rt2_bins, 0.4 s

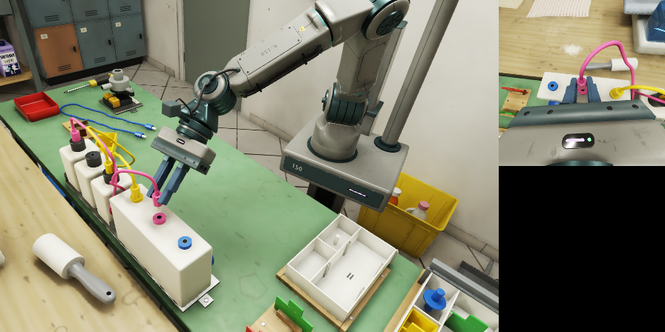R 676 -167 1049, 75 -3 -66, -3 -100 1, 17. Camera 1013 182 1502, -70 -35 -62, -51 86 9

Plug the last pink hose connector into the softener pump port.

0 128 128 123 128 128 128 255
